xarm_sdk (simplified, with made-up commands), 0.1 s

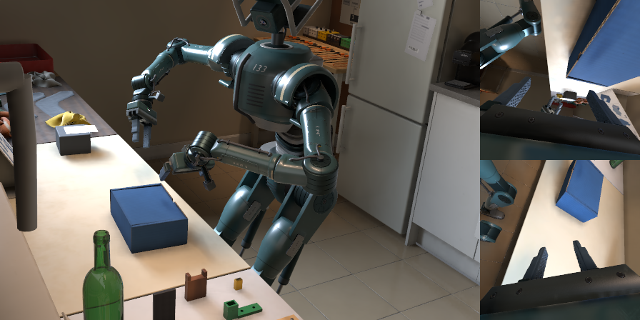R 389 -204 904, 26 62 -74, 74 37 57, 50. L 380 105 914, -4 -73 -68, 100 -6 0, 109. Base. Camera 1021 1513 1602, -47 -80 -38, -87 48 6
right.set_servo_cartesian([389.4, -204.3, 904.1, 142.5, -21.1, 132.2])
right.set_gripper_position(389)
left.set_servo_cartesian([379.9, 104.9, 914.4, 179.7, 46.9, 86.2])
left.set_gripper_position(843)
base.move(0.0, 0.0, 0.0)

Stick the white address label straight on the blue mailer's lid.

right.set_servo_cartesian([409.2, -269.6, 896.8, 141.6, -19.5, 130.5])
right.set_gripper_position(232)
left.set_servo_cartesian([379.9, 105.0, 914.4, 179.7, 46.8, 86.2])
